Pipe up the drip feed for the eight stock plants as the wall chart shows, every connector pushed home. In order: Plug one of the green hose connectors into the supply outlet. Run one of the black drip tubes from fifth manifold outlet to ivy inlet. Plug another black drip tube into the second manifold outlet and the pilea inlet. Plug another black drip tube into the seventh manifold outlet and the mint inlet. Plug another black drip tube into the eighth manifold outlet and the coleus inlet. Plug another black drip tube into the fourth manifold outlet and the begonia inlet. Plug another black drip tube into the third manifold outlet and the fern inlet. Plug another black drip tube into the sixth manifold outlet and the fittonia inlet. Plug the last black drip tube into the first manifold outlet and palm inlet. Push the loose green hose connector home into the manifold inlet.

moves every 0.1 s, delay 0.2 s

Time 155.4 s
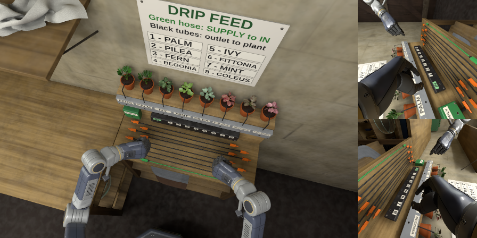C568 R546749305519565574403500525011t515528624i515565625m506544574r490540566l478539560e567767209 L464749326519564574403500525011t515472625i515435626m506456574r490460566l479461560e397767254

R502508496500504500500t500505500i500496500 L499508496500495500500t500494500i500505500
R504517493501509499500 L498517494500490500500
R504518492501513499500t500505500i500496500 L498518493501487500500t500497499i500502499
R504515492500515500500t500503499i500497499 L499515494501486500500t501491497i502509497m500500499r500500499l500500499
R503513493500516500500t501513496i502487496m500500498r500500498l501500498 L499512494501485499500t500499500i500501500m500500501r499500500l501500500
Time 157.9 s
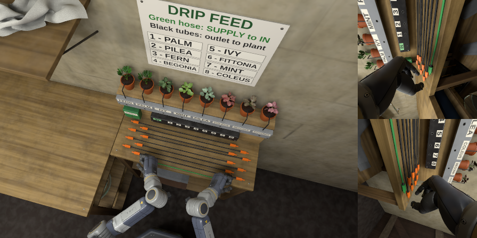C568 R559788288579562494509497600011t515529625i515565626m506544574r490540566l479539559e539787197 L457788314429561534460504408012t515472624i515434626m506456575r490460566l478461559e421785235

R500504501500503500500 L500504501
hold
L499499498500500500500
R499499500t500501500i500499500 L501500499t500499500
R494501502499499502500 L506502500498501499500t500494499i500504499m500500499r500500499l501500499
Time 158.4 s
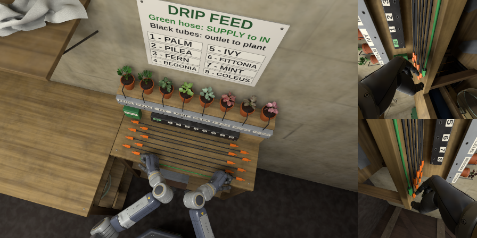C568 R560793289578561486520497598011t515529625i515565626m506544574r490540566l479539559e539786201 L457793315426561526470504405012t515472624i515434626m506456575r490460566l478461559e424783237

R489503504498498503500 L510503500497501498500t500499500i500499500r500499500l501500500
R489503504498498503500 L510504499497501498500t500496499i500504499r500500499
R492504503499499503500 L508505499498502498500t501493498i501507498m500500497r500500497l500499498
R494505502 L505505500t501489497i501511497r500500497l500500497
R496506501 L502506499t501494499i501505499m500500497r500500497l501500497
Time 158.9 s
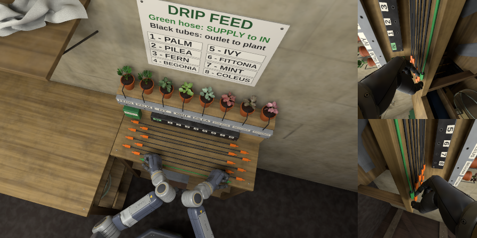C568 R556795291575564486518500598010t515529625i515564626m506544574r490540566l479539559e538785203 L462795315428564525468501405005t515467623i516438624m506456573r490460565l479461559e426782239

R498504498501499499500 L500504497501500500500t499508502i499493502m500500502r500500502l500500502
R498501495503499498500 L500502496503500500500t500511503i499490503m500501503r500500502l500500502
R498500495507500497500 L499502496507500499500t500510502i499491502
R499500496510501496500 L499501496511500498500t500503501i499497501m500500501r500500501l500500501
R499501496513500496500 L498500497514500497500i500501500e491506489
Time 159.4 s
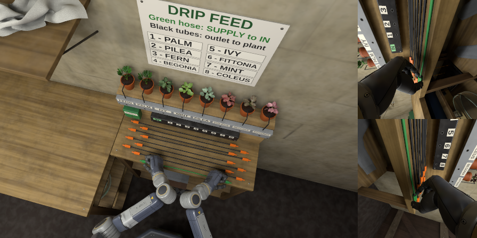C568 R554797291576563489517496598010t515529625i515564626m506544574r490540566l479539559e538786201 L462797315428564528468504406010t515470624i515435626m507457573r490460565l479461558e425783238

R500502496515500495500 L499501497515500497500t500498500
R499502497515501495500 L499502497516499497500
R499501498515501495500 L499502497516499496500
R499502498516500495500 L499501498515500496500
R499502497514500496500 L499501498514500497500
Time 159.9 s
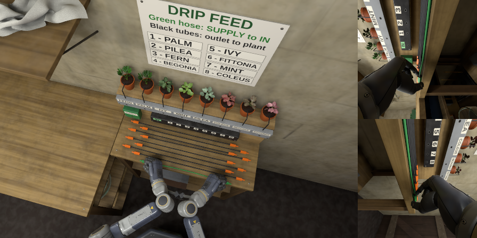C568 R554798290581558504517470594010t515529625i515564626m506544574r490540566l479539559e534789191 L462798314431558544469532410010t515471625i515434626m507457574r490460566l479461559e421786231

R500501498509500497500 L500501498509500498500
hold
hold
Rt499505500i500494500 Lt500495500i500505500
R499499499t500506500 Li500506500
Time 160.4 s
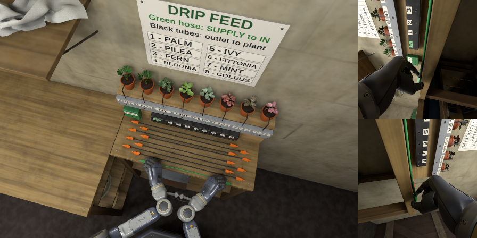C568 R554798290584552514515453587010t515529625i515564626m506544574r490540566l479539559e531791185 L462798314433553553471547417010t515470625i515434626m507457574r490460566l479461559e420788226

Rt500506500i501493500 Lt500495500i500507500
Rt500506499i500498499 Lt500495500
Rt500504499i501494498 Lt500495500i500501500
Rt501509497i502488496m500500498r500501498l500500498 Lt500496499i501506498
Rt502514495i503483494m500500497r500500497l501500497 Lt501491496i502513495m500500498r500499498l500500498
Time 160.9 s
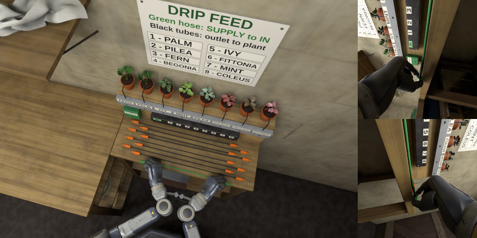C568 R554798290584552514515453587002t515535625i515560626m506544574r490540566l479539559e531791185 L462798314433553553471547417002t515465625i515440627m507456574r490460566l479461559e420788226

Rt502516494i503482493m500500497r500500497 Lt502486494i504519493m500500497r500500497
Ri503483494m500500497r500500497l501501497 Lt502484494i503518493m500500497l501500497
Rm500500497r500500497 Lm500500497r500500497
R500499499m500500497r500500497l500500498 Li502517494m500500497r500500497l501499498
R499496498m500500497r500500497l500500498 L499497497m500500497r500500497l501499498
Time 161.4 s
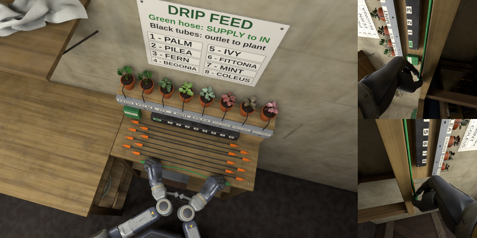C568 R554798290584552514515453587000t515536624i516558626m506544570r490540561l479540555e531791185 L462798314433553553471547417000t515464624i516442626m507456571r490460562l479461556e420788226

R499493496 L499493496m500500497r500500497l500500498
R498491493m500500497r500501497l500501498 L498490494m500500497l500500498
R498489491 L497489492m500500497r500499497l500500498
R497489489m500500497l500501498 L497488489
R497489489 L497489488m500500497l500499498
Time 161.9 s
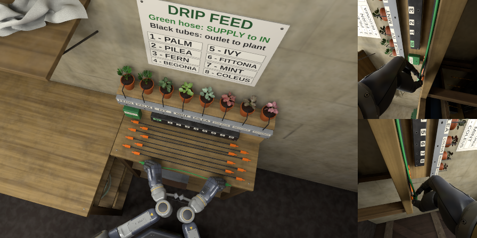C568 R553795287584552514515453587000t515536624i517558626m506544566r490541557l479540552e530791183 L461795311433553553471547417000t515464624i517442626m507456566r491460558l479460553e419789224

R498493492m500501498r499501499l500501499 L498493492m500499498r499499499
R500497497
hold
Rt503516495m500500499r500502499 Lt503484495r500498499l500499500
hold
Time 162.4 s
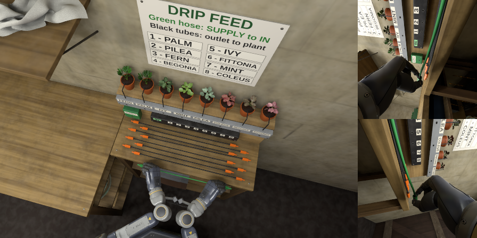C568 R553792284584552514515453587001t515536624i517558626m506545563r490542556l478542551e529791180 L461792308433553553471547417001t515464624i517442626m507455563r490458557l478459551e419789222

R493493496500499505500t503517494i502482493 L498494499500504501500t503483494i502518493
R484483491500498512500 L495486499499512504500
R479477488499497517500 L493481499498517506500
R477476488499497518500 L492479499498518506500
R475479491500497518500e511497517 L491481501498517505500
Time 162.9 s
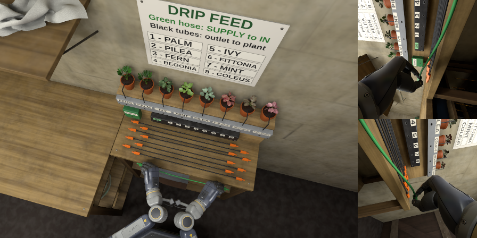C568 R547786282574565515520457588001t515535624i516558626m507545563r490543556l478542551e529791181 L459787309439550561456543421001t515465624i516442626m507455563r490457556l478458551e416791213

R473483495499496518500 L490484504498517505500
R470486498499496518500 L489487507497518506500
R466490501499497518500 L487488510498518506500
R465492502499497518500 L485489511499518506500
R465492503500497517500 L485490511498517506500
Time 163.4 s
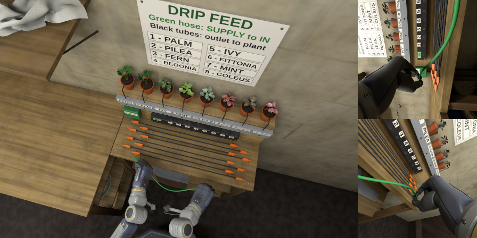C568 R530779279547586519527466590001t515535624i516558626m507545563r490543556l478542551e534789193 L454779312457549576428533439001t515465624i516442626m507455563r490457556l478458551e418791198

R465493503500497517500 L486491512498517506500
R465494504499496518500 L487491513498518505500
R465497505499496518500 L488493516498518505500
R465502507500497518500 L489496519498518506500t504482493
R465507508500497518500 L489499523497518506500
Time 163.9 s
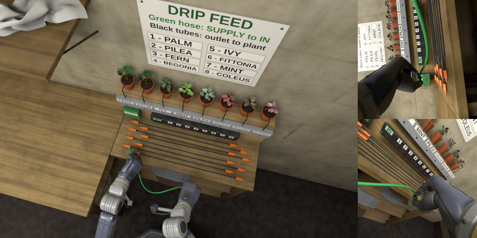C568 R511776281518596519530476592001t515535624i516558626m507545563r490543556l478542551e533786203 L448774319476548584411524461001t515465624i516442626m507455563r490457556l478458551e418791202

R465510509500496518500 L489500525497519506500e469490542
R465511510500496519500 L489501526497518506500e467485542
R465511510500496519500 L489502527497518505500
R467512509500496518500 L490501527498518505500
R469513509500497516500 L491501526498516505500
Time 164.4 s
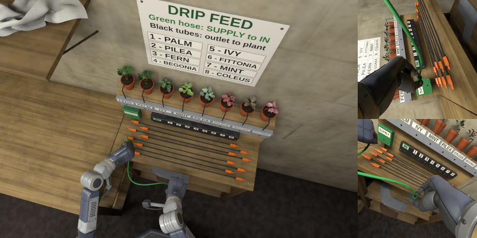C568 R488782287479596518530489595001t515535624i516558626m507545563r490543556l478542551e529785205 L441775335503552585401510497001t516464624i516442626m507455563r490457556l478458551e401785227

R473515509500497515500 L495503525498515504500
R478518508500497514500 L498505525498513504500
R481519507500498512500 L501507525499512504500
R483519507500498511500 L502508524499511504500t502483494
R488515505500498509500t504518493i503483493 L501505518499508503500
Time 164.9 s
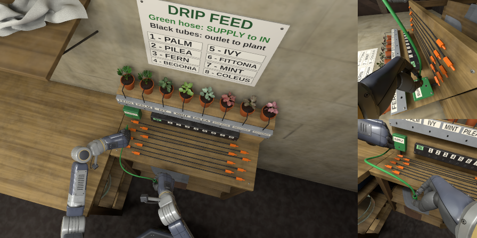C568 R473790292455588515526497596001t515535624i516558626m507545563r490543556l478542551e527787203 L439777348520556581402503522001t516464624i516442626m507455563r490457556l478458551e393774243

R495507501 L500501508
hold
hold
R501499499
hold
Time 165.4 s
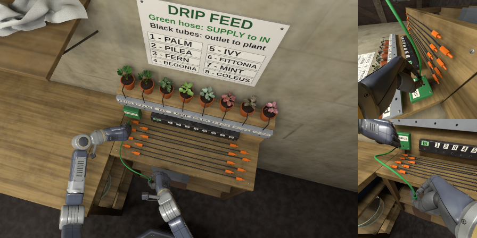C568 R468795293446583513525500597001t516535624i516558626m507545563r490543556l478542551e527788200 L439779355526557578405500531001t516464624i516442626m507455563r490457556l478458551e394766252

L501500499
R501499500 L502500499
hold
hold
hold
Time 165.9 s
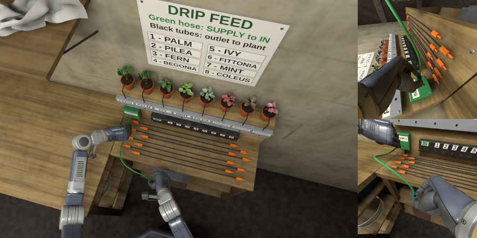C568 R468794294446583513525500597001t516535624i516558626m507545563r490543556l478542551e527787200 L439780355525557578405500531001t516464624i516442626m507455563r490457556l478458551e394766252

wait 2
L502503502500501500500
L503508505500503500500
L503509507500504500500
L503508507500503500500
L503505506
R501499499 L502502505
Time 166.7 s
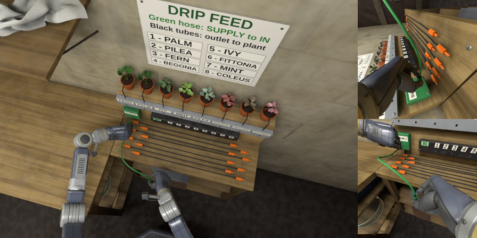C568 R468795294446583513525500597001t516535624i516558626m507545563r490543556l478542551e527787201 L440783358529558576406501535001t516464624i516442626m507455563r490457556l478458551e396764256

L502499504
L502498503t501483494
L501499502
L501499502
L502498502
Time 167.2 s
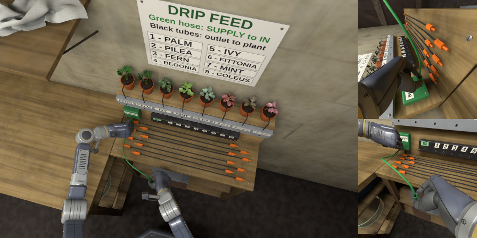C568 R468794294446583513525500597001t516535624i516558626m507545563r490543556l478542551e527787201 L441785361529558576406501535001t516464624i516442626m507455563r490457556l478458551e397762258

L502498502
Rt502517494 L502497502
L502497502
L501498503
L501499504
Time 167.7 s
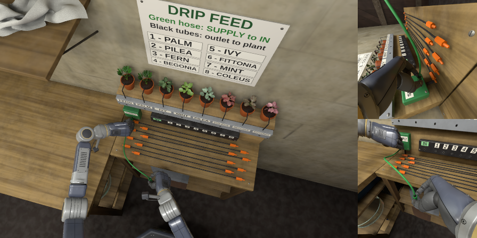C568 R468794294446583513525500597001t516535624i516558626m507545563r490543556l478542551e527787201 L442784362529558576406501535001t516464624i516442626m507455563r490457556l478458551e398760260

L501499503501500500500
hold
hold
hold
hold
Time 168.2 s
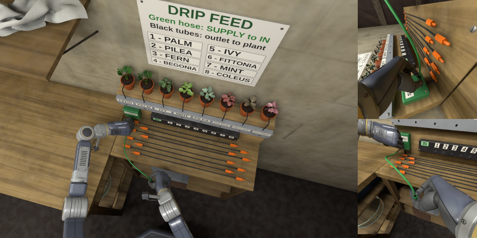C568 R468794294446583513525500597001t515535624i516558626m507545563r490543556l478542551e527787201 L442784363529557576407500536001t516464624i516442626m507455563r490457556l478458551e398760260

hold
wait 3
L501498501t501473488i505527487r500500501
L501498503t503462479i508538478
L501498504t503461478i508538477
L501498505i508539476r500500499
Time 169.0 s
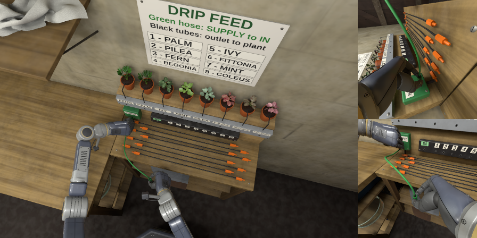C568 R468794294446583513525500597001t515535624i516558626m507545563r490543556l478542551e527787201 L442784363529558576407500536000t517463624i516442626m507455563r490457556l478458551e398759261

L501498507
L502498508
L502498508
L502499509t504464480
L502498510
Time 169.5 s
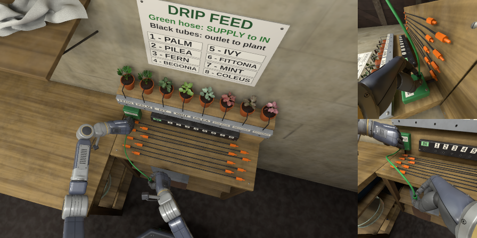C568 R468794293446583514525500597001t515535624i516558626m507545563r490543556l478542551e527787201 L442784364530558576407501536000t517461623i516441626m507455563r490457556l478458551e399758262

hold
L503499507
hold
hold
hold
L502499505
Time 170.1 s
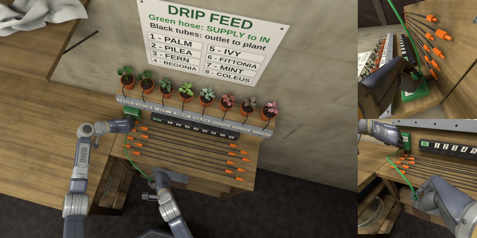C568 R468794294446583514525500597001t515535624i516558626m507545563r490543556l478542551e527787201 L442784366530558576407501536000t519461623i516440626m507455563r490457556l478458551e400756263

hold
L502499504
L502499502
L501499500
L501499497
L500499496
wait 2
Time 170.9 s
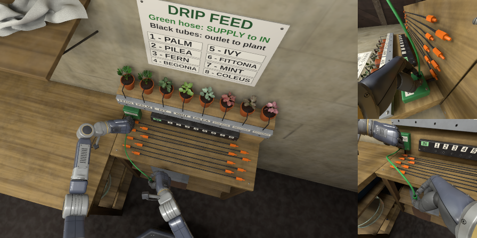C568 R469795294446583513525500597001t515535624i516558626m507545563r490543556l478542551e527787201 L442784365529557576407500536000t518461623i516441626m507455563r490457556l478458551e399758262

hold
hold
R486512501 L501499501
R471525503 L502498504
R465529504 L502498504
R466528505
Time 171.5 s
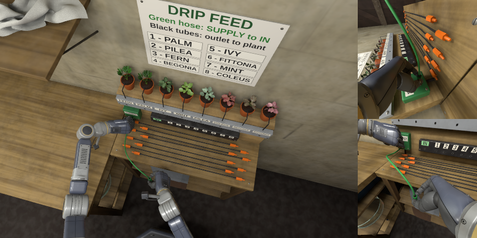C568 R464798294446583513524500597001t515535624i516558626m507545563r490543556l478542551e525787202 L442784365529557576407500536000t517461623i516441626m507455563r490457556l478458551e399757263

R468528505
R470528506e492495514
R474527507e492494514
R478525508e490494513
R481525507e488493512
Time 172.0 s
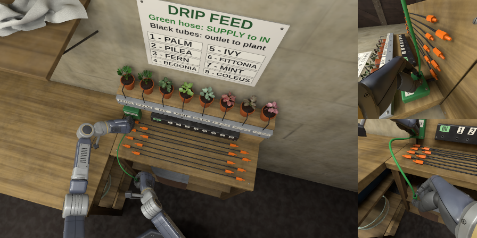C568 R446814297446583513524500597001t515535624i516558625m507545563r490543556l478542551e520785208 L442784365530558576407501536000t518461623i516441626m507455563r490457556l478458551e400757263

R483525508
R483524508
R483524508
R482524508
R484523508t502513496i502487496 Lt502472486i506533484
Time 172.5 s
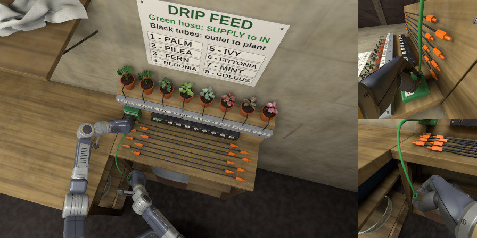C568 R436827301446583513524500597001t515535624i516558625m507545563r490543556l478542551e514781214 L442784365530558576407501536000t518461623i516441626m507455563r490457556l478458551e400757263

R491513504t501505499i501496499 L501499501t501490496i502512496
R498503500t500499500i500501500 L501499500t500501500i500499500
Rt500498500i500502500 L501499499t500502500i500498500
R501499499t500497500i499503500 Lt500503500i500497500
Rt500496500i499504500 Lt499503500i499496500
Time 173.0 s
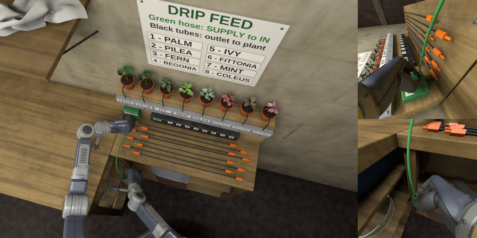C568 R429837304446583513525500597003t515534625i516559626m507545563r490543556l478542551e506777219 L442784365530557576407501536000t518463623i516440626m507455563r490457556l478458551e399757263

Rt500493500i499507500m500499505r500498504l500498504 L500499498t498506500i499496499m500502503r500502504l501502502
Rt500495500m500499504l500499503 Lt498505501i499498499m500503505r500501504l500501503
Rm500499508r500498507l501498506 Lm500500506r500502507l501502505
Rr500500504l501500503 Lt499501501i500501500m500500504l500501503
Rm500501504r500500504l500500503 Lt499500500r500500503
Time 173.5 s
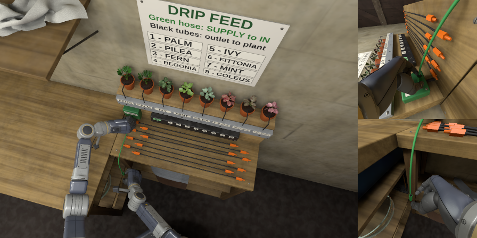C568 R429836305446583513525500597014t515526625i515567626m507544567r490541559l478540554e506777218 L442784365529557577406500535009t516470624i515435625m507458567r490458559l478459554e399758262

Rm500500502l500500502 Lt499500500m499500502r500500502l500500502
Rm500500502r500500502 Lm499500502r500500502
L501498498m500500502
Rm499500502r500499501l501500501 Lm500500502r500500502l500500502
Rr500499501 Lm500500502
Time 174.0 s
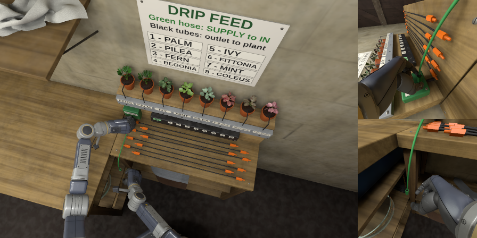C568 R429837304446583513525500597015t515526625i515568626m507543572r490541565l478540558e506777218 L442784365529557577406500535009t515470624i515435625m506457571r490459565l478460558e399758262

Lm500500502
Lm500499502
hold
hold
hold
